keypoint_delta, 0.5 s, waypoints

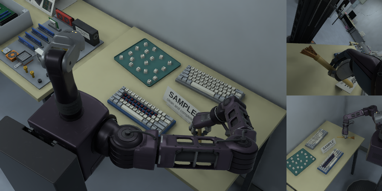R 183 1167 792, -1 100 8, -99 -2 12, 10, tips 13 28 104, 20 50 105, 6 50 104, -9 36 47, -18 35 43. Base. Camera 1260, -2 76 65, 100 2 0

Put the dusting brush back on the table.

R613532443475500486499498497t502523491i497488495m498489495r500500500l501499501 B500500500
